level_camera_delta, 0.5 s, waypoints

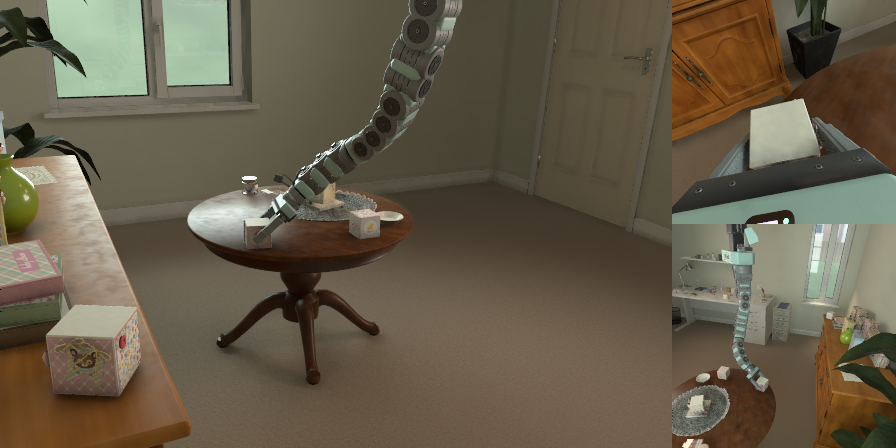R -236 675 1842, -72 68 -17, -23 0 97, 94. Base. Camera 1233, 1 33 95, 100 -3 0

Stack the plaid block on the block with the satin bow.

R495507500501501499490
